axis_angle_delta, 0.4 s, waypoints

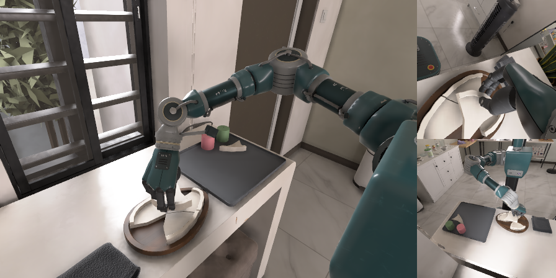R 463 87 79, 3 -7 -100, -57 82 -7, 5, tips 15 37 124, 24 56 125, 7 58 125, -10 43 56, -22 42 51. Base. Camera 109 356 514, 58 -65 -49, -72 -69 6

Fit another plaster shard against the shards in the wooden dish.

position: -0.8 8.5 -0.9; rotation: 0.00 -0.06 -1.00 15.4; gripper: 0.0; thumb: 0.2 1.0 -0.3; index: -0.1 -0.5 -0.2; middle: -0.1 -0.4 -0.2; ring: 0.0 0.0 0.0; little: 0.1 -0.1 0.0
base: 0.0 0.0 0.0
